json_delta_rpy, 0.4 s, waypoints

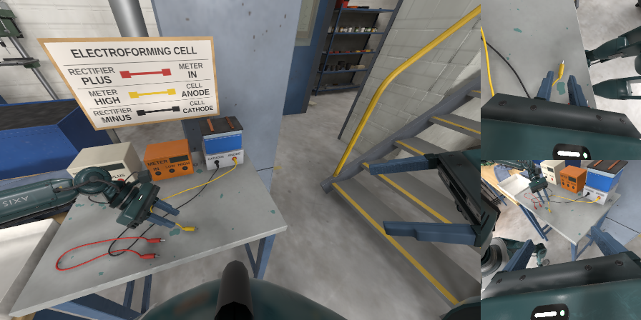R 275 -241 281, 37 77 -52, 92 -40 7, 110. L 375 190 62, -2 -68 -73, -100 3 0, 28. Base. Camera 115 -2 488, 78 -2 -63, -3 -100 0

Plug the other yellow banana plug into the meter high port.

{"right": {"position": {"x": 0.1, "y": -0.1, "z": -0.1}}, "left": {"position": {"x": -4.8, "y": -36.2, "z": -47.3}, "rotation": {"roll": -0.4, "pitch": -0.1, "yaw": -1.3}}}
